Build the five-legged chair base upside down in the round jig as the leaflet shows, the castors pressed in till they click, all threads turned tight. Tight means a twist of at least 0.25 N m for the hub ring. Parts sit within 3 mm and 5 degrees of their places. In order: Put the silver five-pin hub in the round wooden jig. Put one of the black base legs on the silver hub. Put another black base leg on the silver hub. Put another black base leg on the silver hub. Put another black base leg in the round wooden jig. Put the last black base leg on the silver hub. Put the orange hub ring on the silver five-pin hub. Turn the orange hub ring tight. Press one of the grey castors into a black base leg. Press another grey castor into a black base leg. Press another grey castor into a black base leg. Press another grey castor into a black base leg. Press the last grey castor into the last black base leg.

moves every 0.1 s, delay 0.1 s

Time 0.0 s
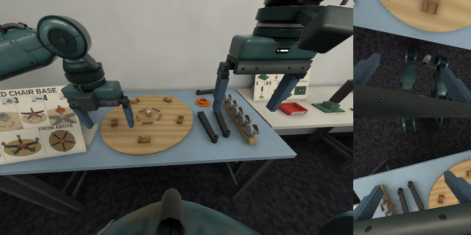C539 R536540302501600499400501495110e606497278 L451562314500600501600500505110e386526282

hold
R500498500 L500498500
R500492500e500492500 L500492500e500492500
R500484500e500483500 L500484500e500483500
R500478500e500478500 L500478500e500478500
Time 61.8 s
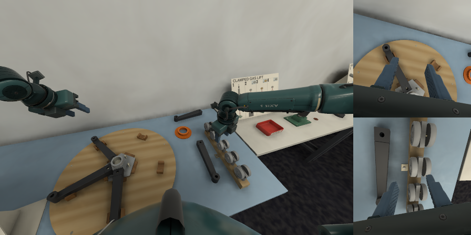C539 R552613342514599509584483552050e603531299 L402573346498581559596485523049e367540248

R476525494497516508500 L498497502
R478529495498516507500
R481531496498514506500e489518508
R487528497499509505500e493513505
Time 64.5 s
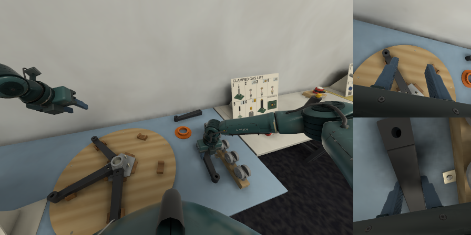C539 R538645337500600500598500522032e593549305 L400571348498579561596485523049e367539249

R505476492500499500500
R511473482500497500500
R516477472499495500500 L500500500
R518482469499495499500
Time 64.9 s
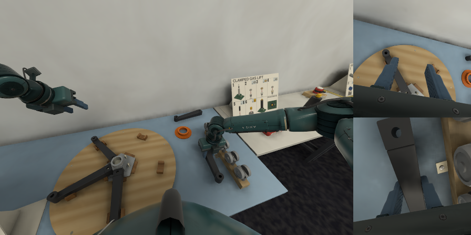C539 R542636332500600500597500525032e602543300 L400571348498579561596485523049e367539249

R516487472500495500500e521488483
R512492479500497500500
R508495486499498500500
hold
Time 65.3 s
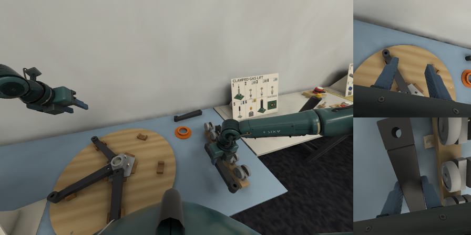C539 R548631321500600500595500531032e609540295 L400571348498579561596485523049e367540249

hold
R500499500
hold
B500500501
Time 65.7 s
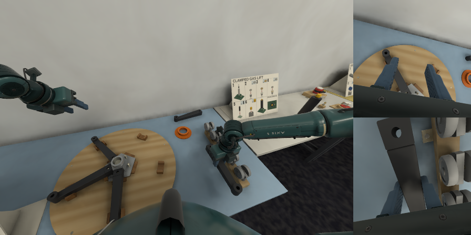C539 R548630320500600500595500531032e610540294 L400571348498579561596485523049e367539249

B497498507
B493496519
B488492534
B484489546
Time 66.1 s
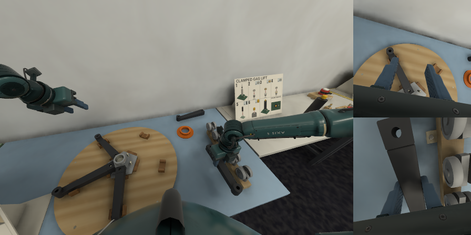C539 R548630320500600500595500531032e610540294 L400571348498579561596485523049e367539248

B480486557
B477485564
B475483570
B475482573
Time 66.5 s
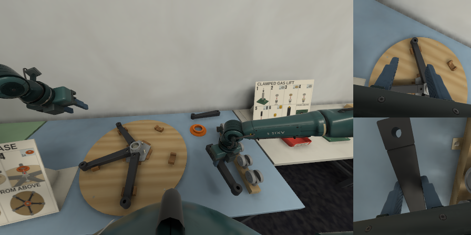C539 R548630320500600500595500531032e610540294 L400571348498579561596485523049e367539249

R500500500 B475482574
B476483570
B478485563
B481486556
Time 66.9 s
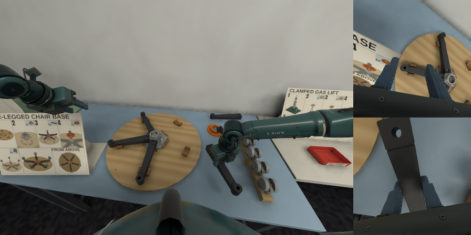C539 R548630320500600500595500531032e610540295 L400571348498579561596485523049e367540249

B484489545
B489493532
B494496518
B498498509
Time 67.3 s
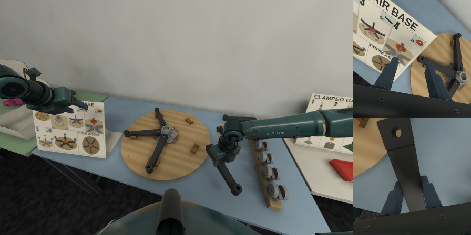C539 R548630320500600500595500531032e610540295 L400571348498579561596485523049e367540249

B500497511
B501493523
B502488538
B502484550
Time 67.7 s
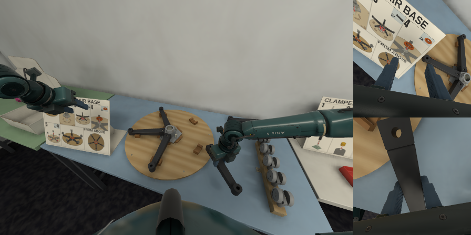C539 R548630320500600500595500531032e610540293 L400571348498579561596485523049e367539251

B502482559
B503479568
B503478572
B503477573
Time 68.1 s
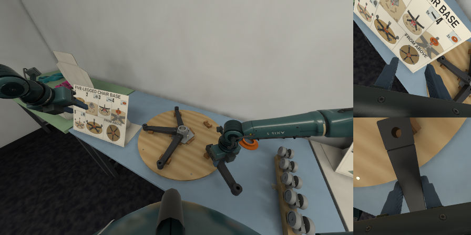C539 R548630320500600500595500531032e610540294 L400571348498579561596485523049e367539249

B504478571
B504480567
B503482561
B502485551
